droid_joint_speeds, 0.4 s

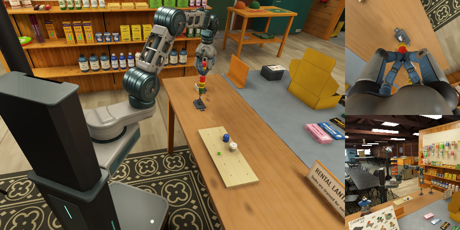R joints 39 -17 31 75 0 74 -63, 607 -271 1010, 0 0 -100, 76 66 0, 8, tips 0 -13 157, 14 0 157, 0 14 157, -13 0 156. Torso joints 591. Base. Camera -453 -452 1505, 76 25 -60, 33 -94 2

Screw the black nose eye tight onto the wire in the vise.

[-0.25, 0.33, -0.03, 0.06, 0.00, -0.02, 1.97, 1.00, 0.000, 0.000, 0.000, 0.000, 0.000, 0.000, 0.000, 0.000, 0.000, 0.000, 0.000, 0.000, 0.001, 0.000, 0.000, 0.000]
